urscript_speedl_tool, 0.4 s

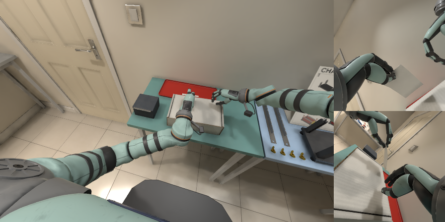R 238 484 445, -34 91 24, -75 -41 52, 13, tips 12 27 104, 17 52 105, 3 52 105. L 104 423 428, 20 46 86, -10 89 -45, 0, tips 13 -34 104, 18 -44 105, 3 -44 104. Base. Head 16 49. Camera 614, -1 78 63, 100 1 0

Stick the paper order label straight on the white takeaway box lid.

speedl(in_tool([-0.001, -0.001, 0.000, 0.00, 0.00, 0.00]), a=5) # right
rq_move(214) # right
set_thumb([0.000, 0.000, 0.000]) # right
set_index([0.000, 0.000, 0.000]) # right
set_middle([0.000, 0.000, 0.000]) # right
speedl(in_tool([0.095, 0.032, 0.042, 0.00, 0.00, 0.00]), a=5) # left
rq_move(255) # left
set_thumb([0.000, 0.000, 0.000]) # left
set_index([0.000, 0.000, 0.000]) # left
set_middle([0.000, 0.000, 0.000]) # left
set_base([0.000, 0.000, 0.000])
set_head([0.00, 0.00])
